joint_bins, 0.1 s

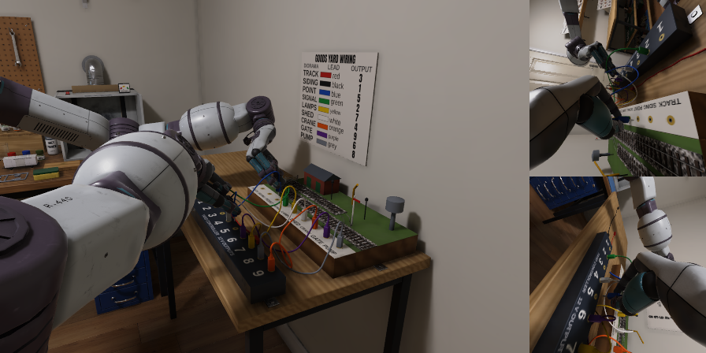R joints 94 60 -83 128 31 -38 -5, 679 -109 102, 70 -5 -71, 16 98 9, 0, tips 23 46 153, 25 72 155, 9 56 78. L joints 85 17 -38 63 101 -91 -125, 851 -9 106, 32 -61 -72, 81 57 -12, 0, tips 20 -46 153, 24 -72 154, 9 -56 78. Torso joints 430. Base. Camera 417 -832 445, 41 85 -33, 90 -43 1

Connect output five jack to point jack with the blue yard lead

128 128 127 127 127 130 130 0 128 128 128 128 128 128 128 128 128 128 128 128 128 128 128 129 1 128 128 128 128 128 128 128 128 128 128 128 128 128
